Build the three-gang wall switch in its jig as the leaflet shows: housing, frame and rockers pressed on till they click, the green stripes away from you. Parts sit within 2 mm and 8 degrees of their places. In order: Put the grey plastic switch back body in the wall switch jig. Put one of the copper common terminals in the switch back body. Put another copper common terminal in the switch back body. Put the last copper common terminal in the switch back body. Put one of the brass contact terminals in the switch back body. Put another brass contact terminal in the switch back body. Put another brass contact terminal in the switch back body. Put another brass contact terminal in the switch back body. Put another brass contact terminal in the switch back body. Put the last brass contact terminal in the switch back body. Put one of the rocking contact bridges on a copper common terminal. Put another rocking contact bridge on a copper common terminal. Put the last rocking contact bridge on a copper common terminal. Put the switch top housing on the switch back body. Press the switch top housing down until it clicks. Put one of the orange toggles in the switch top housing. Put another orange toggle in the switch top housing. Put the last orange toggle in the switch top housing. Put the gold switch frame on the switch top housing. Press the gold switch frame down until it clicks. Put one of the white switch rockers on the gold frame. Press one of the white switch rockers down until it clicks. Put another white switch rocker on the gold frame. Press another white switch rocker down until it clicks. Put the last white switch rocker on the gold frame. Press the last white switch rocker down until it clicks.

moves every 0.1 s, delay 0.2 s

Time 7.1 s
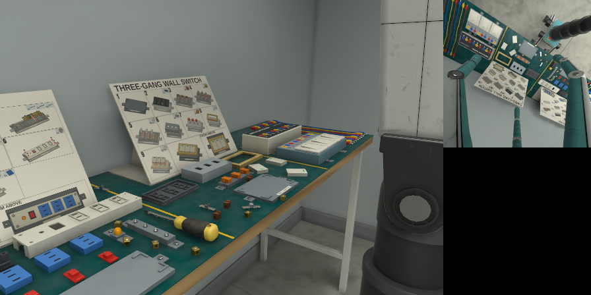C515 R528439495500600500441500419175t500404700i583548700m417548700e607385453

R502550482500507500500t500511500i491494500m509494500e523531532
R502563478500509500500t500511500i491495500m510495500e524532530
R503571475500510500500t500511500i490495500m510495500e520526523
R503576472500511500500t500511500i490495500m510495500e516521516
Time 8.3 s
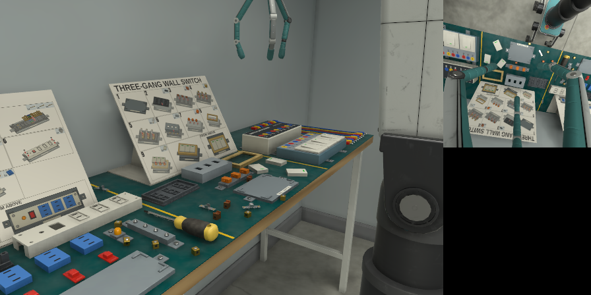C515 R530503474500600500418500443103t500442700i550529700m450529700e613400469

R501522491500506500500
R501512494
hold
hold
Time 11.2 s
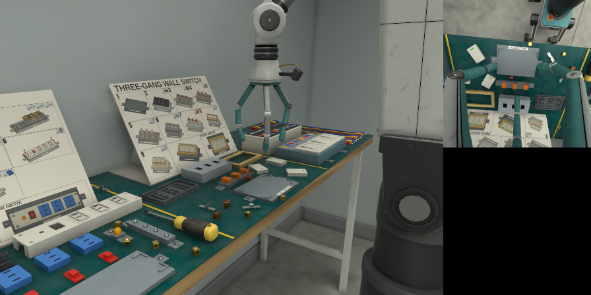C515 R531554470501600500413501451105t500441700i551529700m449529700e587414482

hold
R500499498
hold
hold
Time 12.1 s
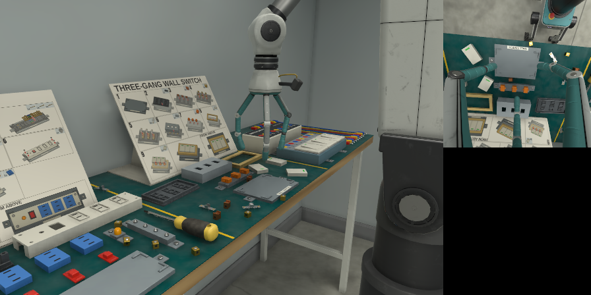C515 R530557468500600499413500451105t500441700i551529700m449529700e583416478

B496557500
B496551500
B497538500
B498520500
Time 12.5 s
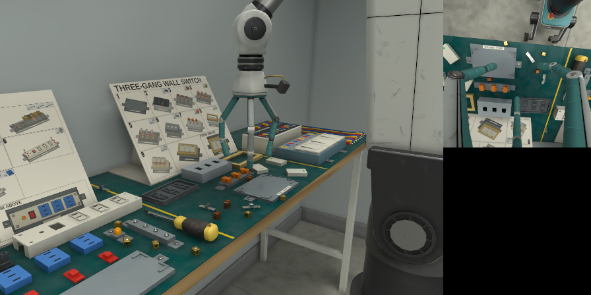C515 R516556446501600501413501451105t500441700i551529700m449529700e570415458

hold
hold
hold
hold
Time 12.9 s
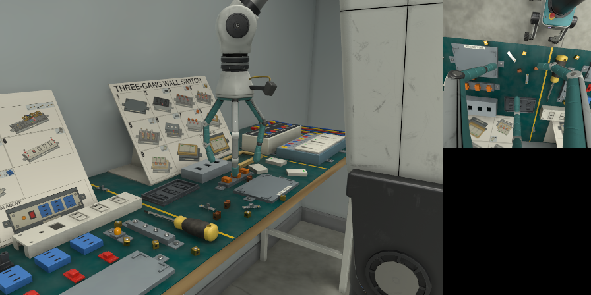C515 R512556440501600501413501451105t500441700i551529700m449529700e571417455

hold
hold
hold
hold
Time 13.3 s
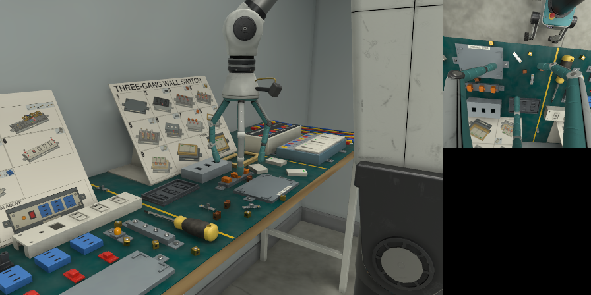C515 R514557442500600500413500452105t500441700i551529700m449529700e569416454

hold
hold
B500500500
hold
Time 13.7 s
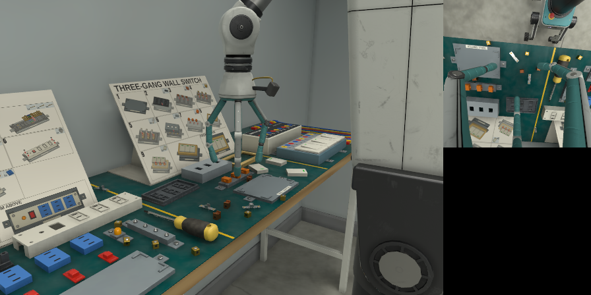C515 R512557441500600500413500451105t500441700i551529700m449529700e569416454

R501497501
R503495505501501500500
R506493512502502500500
R509491517503503501500
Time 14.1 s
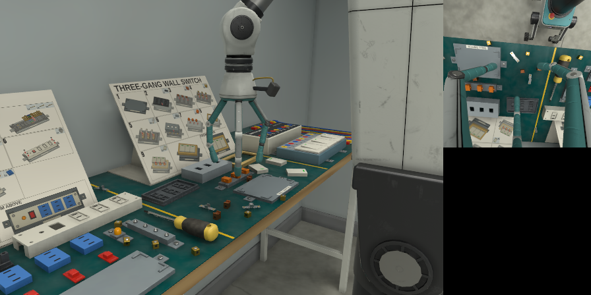C515 R513557441500600500413500451105t500441700i551529700m449529700e570416454

R512489521503504501500
R514487525504505501500
R517486528504505501500e534501499
R520485530504506501500e539504499
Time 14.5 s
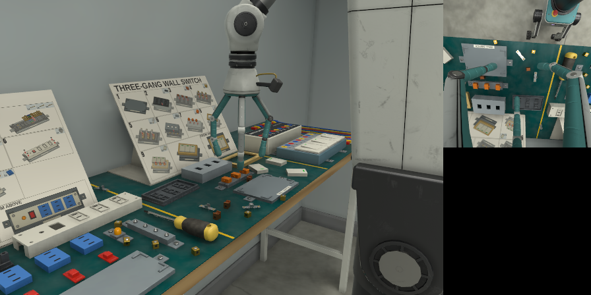C515 R516554448499600503411501455105t500441700i551529700m449529700e577415453

R523485531504506501500e543506498
R526485532504507501500e544507497
R527486531503507501500e546509496
R529488529502507501500e547512495
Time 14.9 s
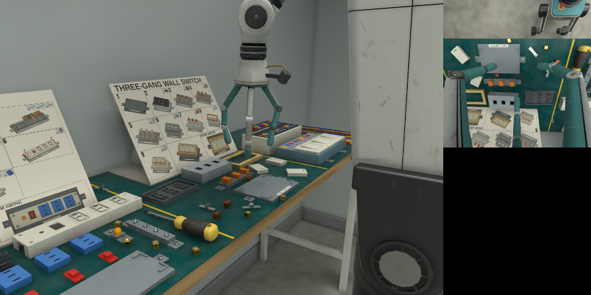C515 R522549459498600507408501461105t500441700i551529700m449529700e590415452

R530491526502507502500e548518495
R530494522501507502500e549523495
R528497518500507502500e548528495
R526501514498506502500e543534496
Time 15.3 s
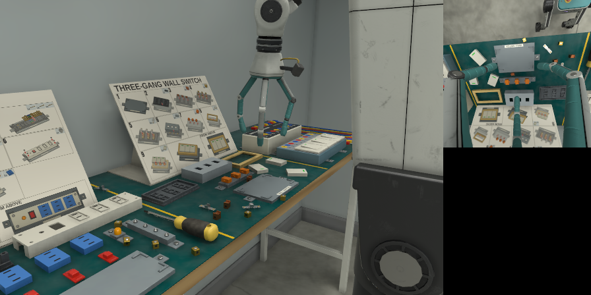C515 R532546469497599510405500469105t500441700i551529700m449529700e607420450

R522505510497505502500e541538496
R517509505496503502500e537544498
R512513500496502503500e531548499
R506516496495500503500e526551500
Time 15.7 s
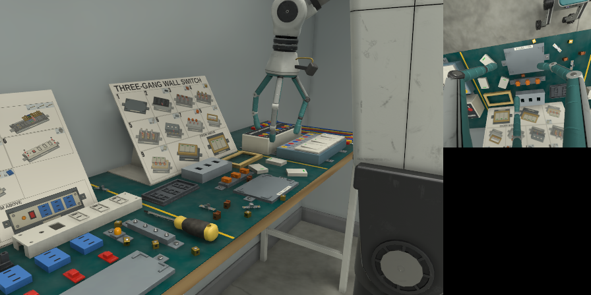C515 R541547474494600507403496476105t500441700i551529700m449529700e621431449

R499518492494498503500e519554502
R491519488494496503500e511553504
R484519485494495503500e503553506
R478519483494493502500e497551508
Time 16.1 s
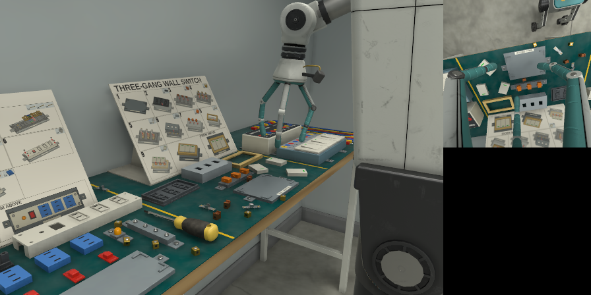C515 R542552473490600501403491476105t500441700i551529700m449529700e629448449

R472517481494491502500e489550510
R467515480495489502500e482547512
R463511479496487502500e477542512
R460507479497486501500e472537513
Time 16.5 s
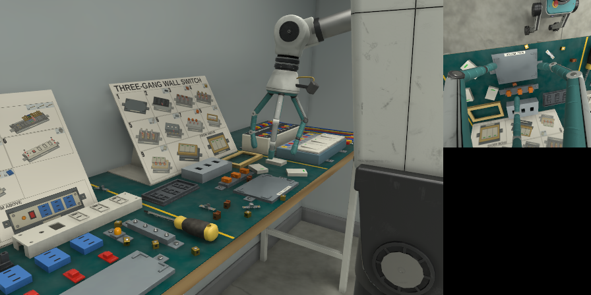C515 R534559467488599493406486468105t500441700i551529700m449529700e626466452

R459504479499485500500e467530514
R458501479500485500500e463525514
R459498481501484500500e460518514
R460495482501484499500e460514513
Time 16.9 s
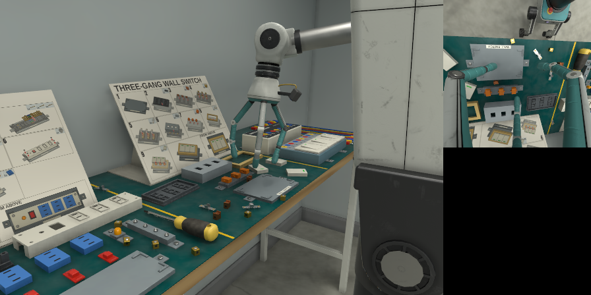C515 R521562460488598487413484454105t500441700i551529700m449529700e615478457

R462492484503485499500e460509512
R464490485504485498500e460506511
R467488487505486498500e462501510
R469487490505486498500e463497509
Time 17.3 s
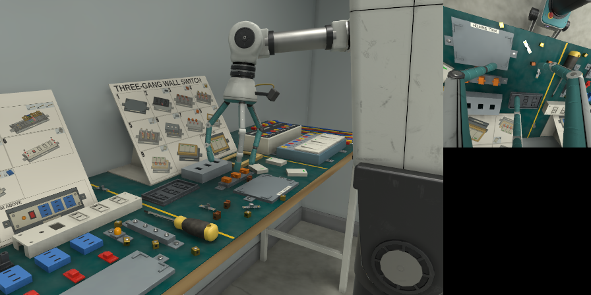C515 R508561455492599487423485438105t500441700i551529700m449529700e601482461

R472486491505487498500e467496507
R476486492505489498500e470494506
R479487494505490498500e473492505
R482488495505492498500e476492504
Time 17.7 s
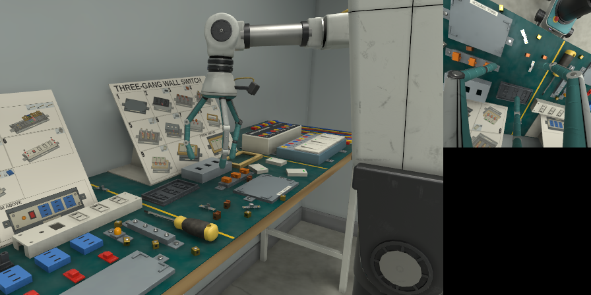C515 R498557452496600492433491426105t500441700i551529700m449529700e588481464

R485488496505493498500e481492503
R488490496504494498500e484494502
R491491497504495499500e488495501
R493493498503496499500e493496501
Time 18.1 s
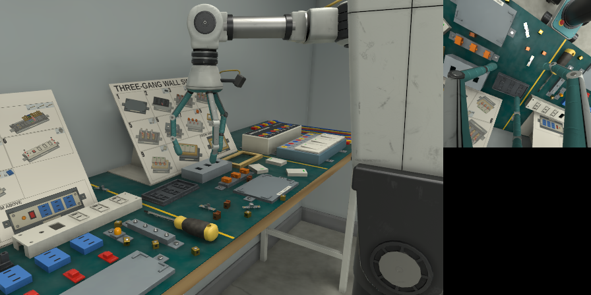C515 R492553451499600497440497420105t500441700i551529700m449529700e580478465

hold
hold
hold
R493506504
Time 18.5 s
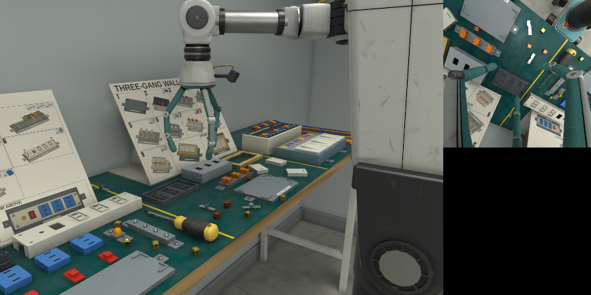C515 R490551451500600500444500417105t500441700i551529700m449529700e577477465

R484514511
R472525520
R464532526
R463534527
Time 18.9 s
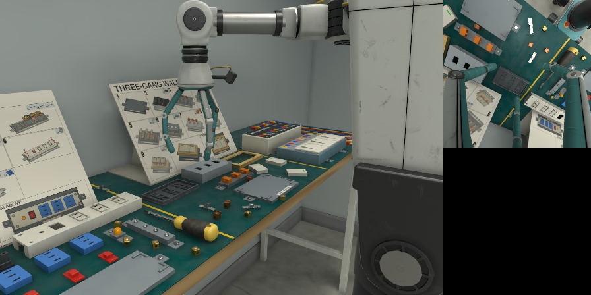C515 R487554453500600500444500417105t500441700i551529700m449529700e573479465

R467532524
R475524518
R482516513
R490508507
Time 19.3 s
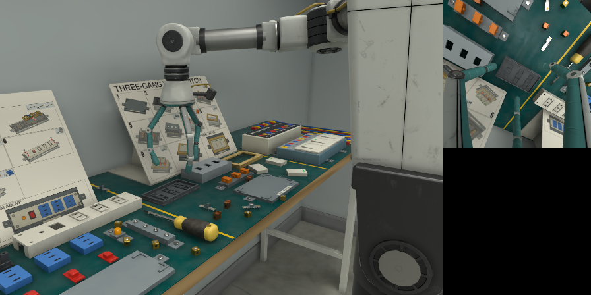C515 R474567463501600499444500417105t500441700i551529700m449529700e562484463

R496503502
hold
hold
hold
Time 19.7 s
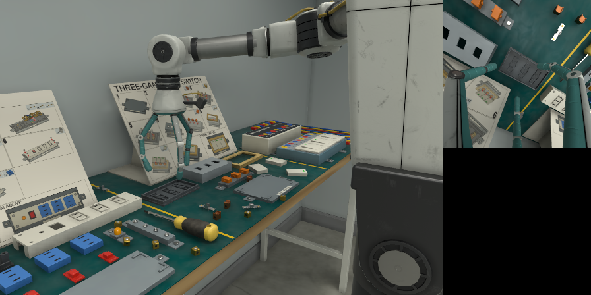C515 R471569465500600500444500417105t500441700i551529700m449529700e560485463

hold
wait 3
R501505497
R502512496500501501500
R503517495
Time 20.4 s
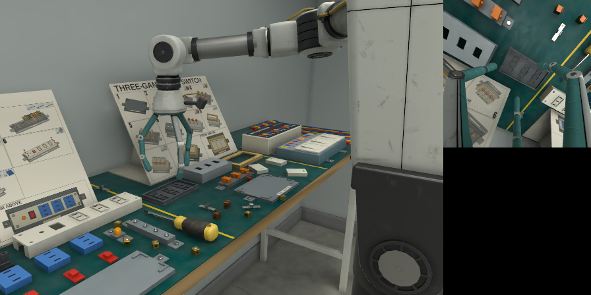C515 R471569465500600500444500417105t500441700i551529700m449529700e560485463

R503517496
R503514497
R502511497
R500506498
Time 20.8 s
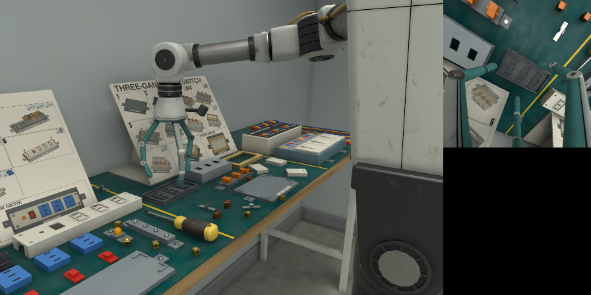C515 R472575464499600500443500418105t500441700i551529700m449529700e561488462

hold
hold
hold
hold
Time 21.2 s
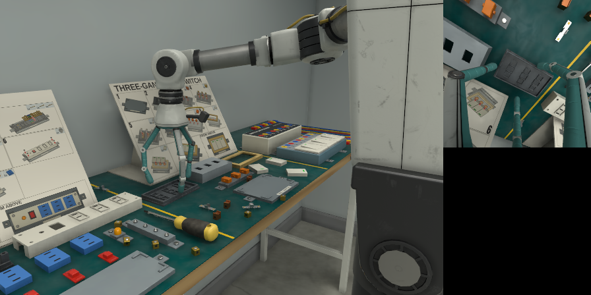C515 R472577464499600500443500418105t500441700i551529700m449529700e561488462

R501500498
R501502498
R501504499
R500504499
R500504499
R500504498
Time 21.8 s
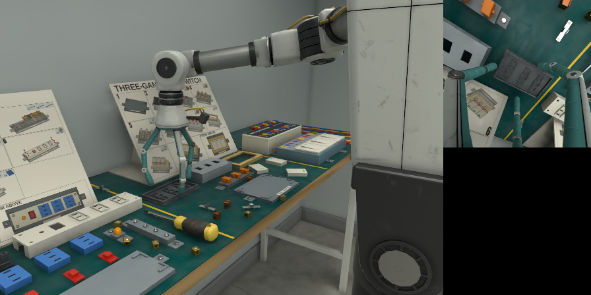C515 R472578464499600500443500418105t500441700i551529700m449529700e560489462

R501504498
R500504498
R500504499
R500504499
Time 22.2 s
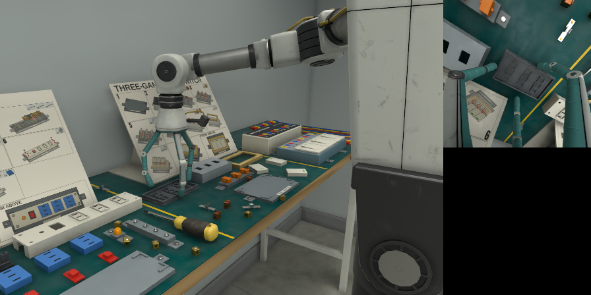C515 R472580464499600500443500418105t500441700i551529700m449529700e560490461

R500504499
R500504499
R500498499i499500500m501500500
Rt500506500i493496500m507496500
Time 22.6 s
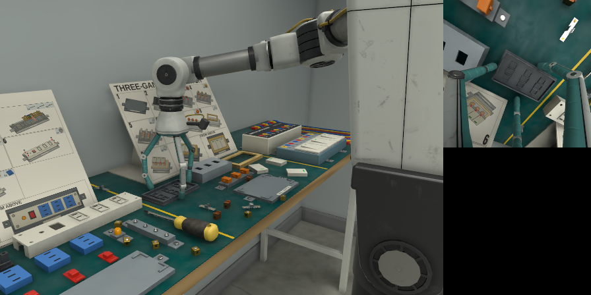C515 R472582464499600500443499418105t500441700i551529700m449529700e560490461

Rt500508500i489494500m510494500
Rt500508499
R500499498t500509499i489494499m507496499
Rt500510499i489494499m506497499
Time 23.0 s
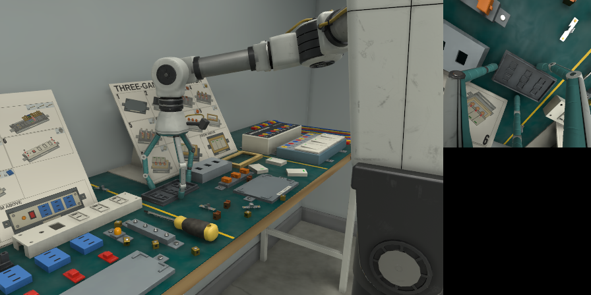C515 R473581464500600500443500418094t500444700i548527700m457525700e560490461

Rt500511500i488493499m507496499
R500498498t500512500i486492499m508496499
Rt500514499i484490498m509495499
R499498498t500515499i483489498m511494499
Rt500515499i482488498m513493498
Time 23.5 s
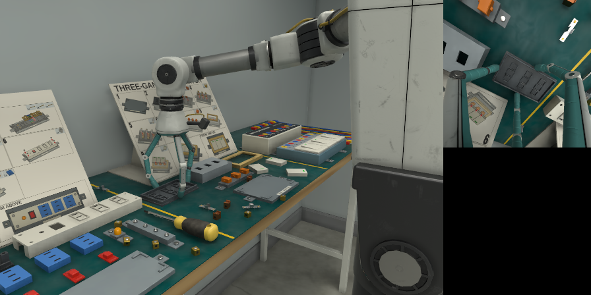C515 R473581464500600500443500418085t500449699i544526699m461522699e560490461

R500498499t500515499i480487498m515492498
Rt500516498i479486497m517490497
Rt500517498i477486497m519489497
Rt500518498i476485496m520488496
hold
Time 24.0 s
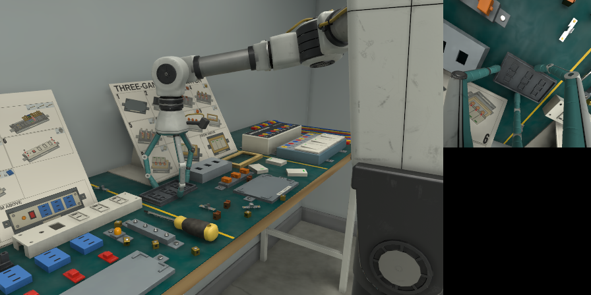C515 R472581464499600500443499418083t500451699i543525699m461522699e560490461

hold
hold
Ri476485496m521490496
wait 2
R500488498
R501477498
R501464499
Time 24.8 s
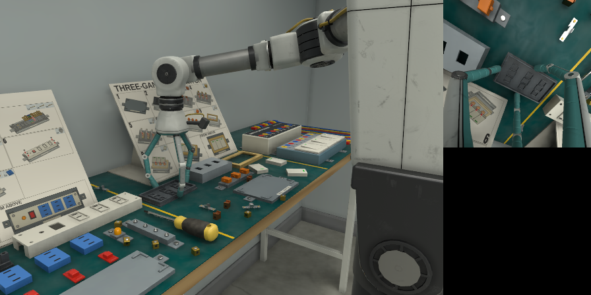C515 R473581464500600500443499418082t500452699i543525699m461522699e560490461

R504459499
R510460500t500516498i475486496m522490496
R517465501
R529474502
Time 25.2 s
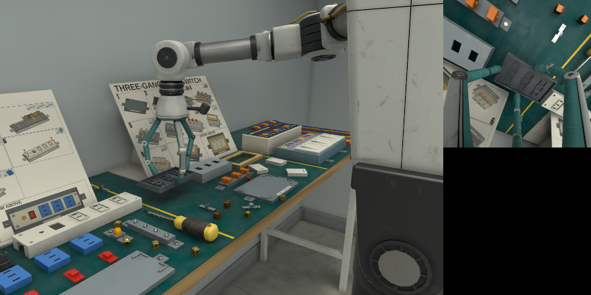C515 R473569464499600500443500418082t500453699i543525699m461523699e563485463

R540482505
R554490507500501499500
R565495508i474487496m522490496
R574498509
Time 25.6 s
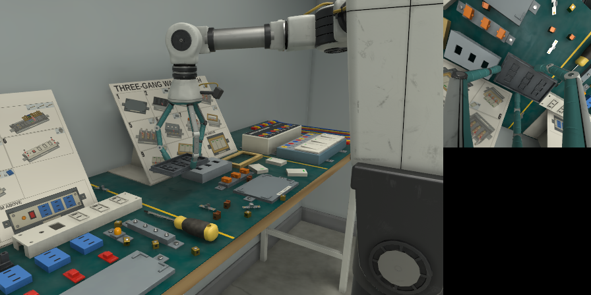C515 R485562466499600500443500418082t500453699i543525699m461523699e575481465

R578498510
R577499510i475488496
R571498509500501500500
R561501507
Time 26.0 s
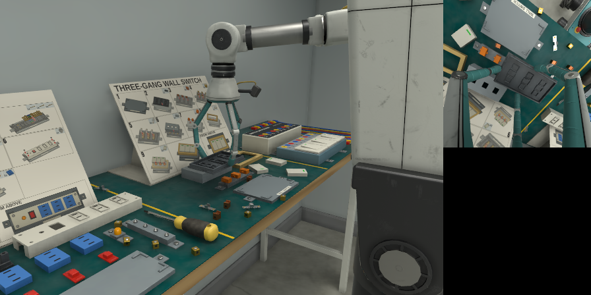C515 R511562470499600500443500418082t500453699i543526699m461523699e599476463

R551504506m523491496
R540511504
R530519503499501499500
R519527501
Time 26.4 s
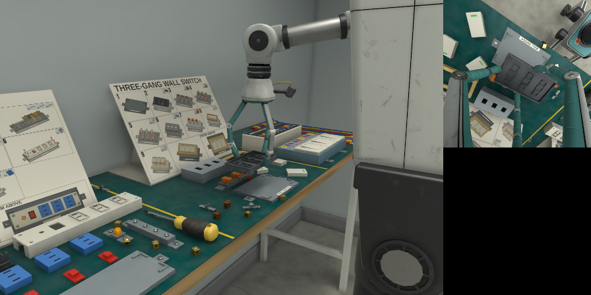C515 R529563472499600501442500419082t500453699i543526699m461523699e616471457

R510531500
R504529499
R501522499
R500512499501500500500i474489496m523492496
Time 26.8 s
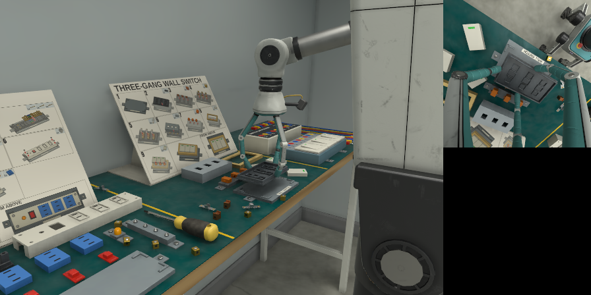C515 R535573473500600499441500419082t500453699i543526699m461523699e617472456

R500505499
hold
R500499498
hold
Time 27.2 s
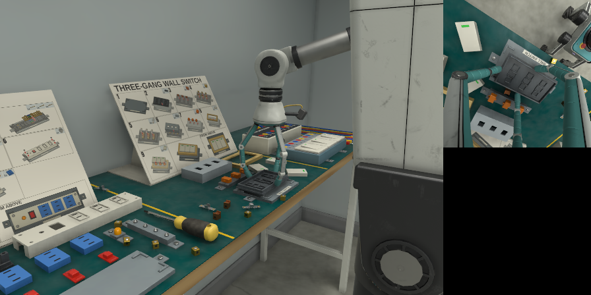C515 R535577473500600500441500419082t500454699i543527699m461524699e616473457

Rt500513498m523493496
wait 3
R505499500500499500500
R510499501500498500500
hold
R506499499i474488496m524493496
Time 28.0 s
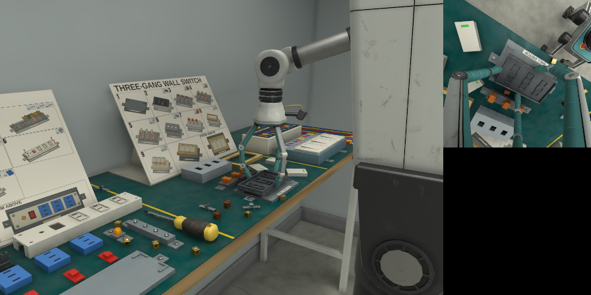C515 R535577473500600500442500419082t500455698i543527699m461525699e617472456

hold
hold
hold
hold
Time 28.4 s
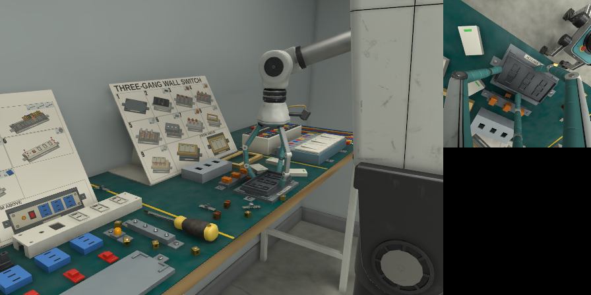C515 R537577473500600500443500418082t500455698i543528699m461525699e618472456

R500500499
R500502499
R500503499
R500503499
R500504498t500511499i473489496m524494496
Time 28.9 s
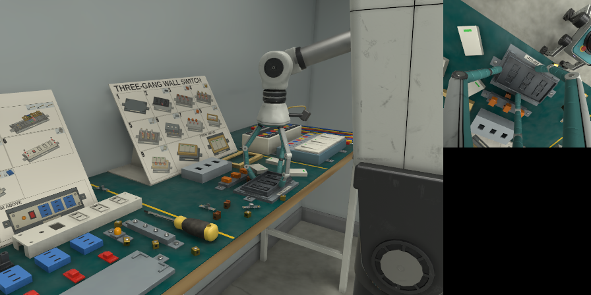C515 R537578474500600500443500418082t500455698i543528699m461525699e618472456

R500504498
R500503498
R500498499500500500500
R500498498
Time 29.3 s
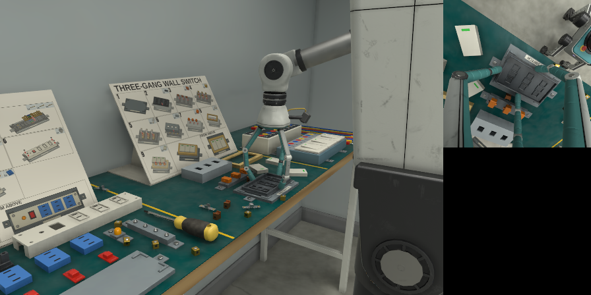C515 R537579474500600500443499418082t500455699i543528699m461525699e618472456

hold
hold
hold
hold
R500499498t500509499i476490497m521494497
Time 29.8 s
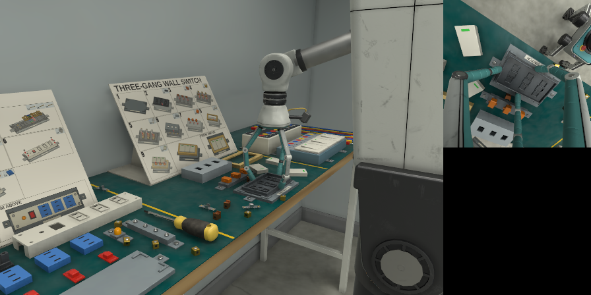C515 R537579473500600499442499418083t500455699i543528699m461525699e618472456

Rt500504500i489495499m510498499
Rt500499500i501500500m499500500
Ri501501500m499501500
Rt500499500i501501500m498501500
Rt500499500i502501500
Rt500496500i503502500m497502500
Rt500490500i507503500m492504500
Rt500492500i505501500m493503500
Ri502499500m495501500
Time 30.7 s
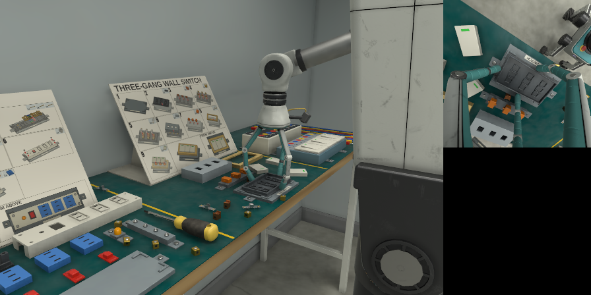C515 R537579473500600500443500418095t500448699i548531699m456528699e618472456

Ri499497500
Rt500500501
hold
R500496499
R500492499
R500489499
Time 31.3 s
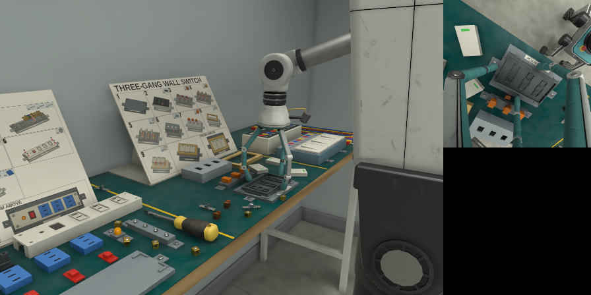C515 R537579473500600500443500418101t500443700i549529699m451528699e618472456

R500488498
hold
hold
R500497499
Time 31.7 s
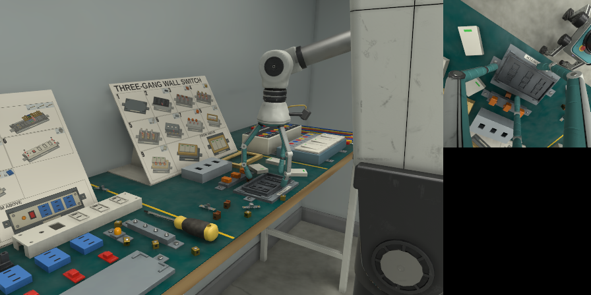C515 R537576473500600500443500418101t500443700i549529699m451528699e619471456

hold
hold
hold
R498492496501493500500t500501500i499499500m501499500
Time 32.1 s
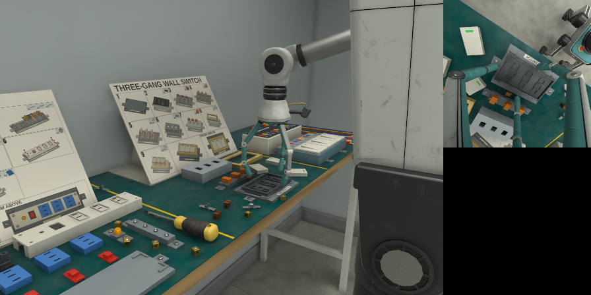C515 R537576473500600500443500418101t500443700i549529699m451528699e619471456

R495486492501484500500t500506500i494497500m506496500
R484484481500473500500t500512500i489494500m511494500
R473488469500465500500t500512500i489494500m511494500
R459493455500458500500t500512500i490494500m510494500
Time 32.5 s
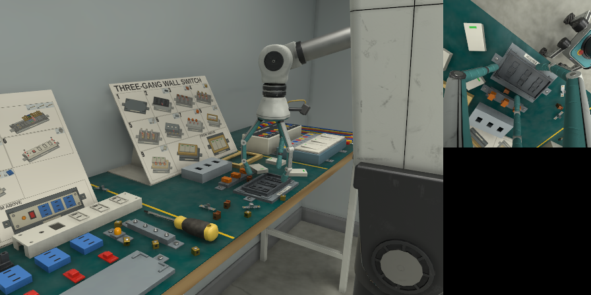C515 R536572471500600500455500411088t500450700i544525699m456525699e619471456

R451496445500454500500t500512500i490494500m510494500
R447498440500452500500t500512500i490494500m510494500
R448499441500452500500t500513500i490494500m510494500e449521513
R455499449500456500500t500513500i490494500m510494500
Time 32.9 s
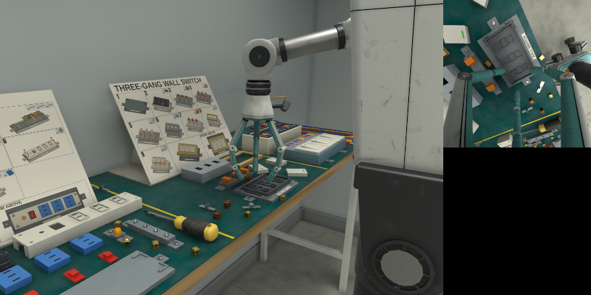C515 R521571455500600500505500400057t500466700i531518700m470518699e607478460

R463500458501461500500t500506500i490494500m510494500
R475503470500470500500t500505500i496498500m504498500
R484505480500479500500t500501500
R492504490500489500500t500507498i495497498m505497498
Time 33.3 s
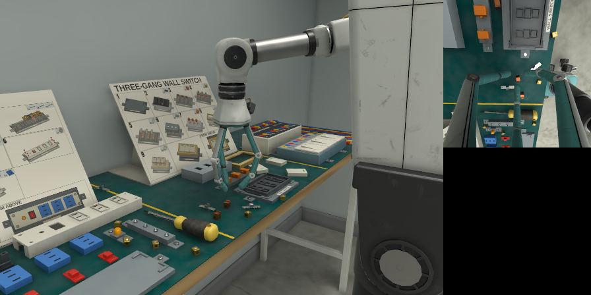C515 R507572440500600501550500414032t500477700i520511700m481511699e591483463

Rt500501500i498499500m502499500
Rt500504499i495497499m504497499
Rt500498501i501500501m499501501
hold
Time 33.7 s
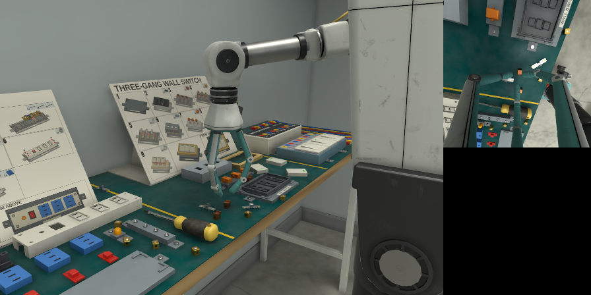C515 R505573438500600500559500419025t500481699i517509699m483510699e588485463

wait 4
R503505498
R505511498
R506516498
R504516498500501500500
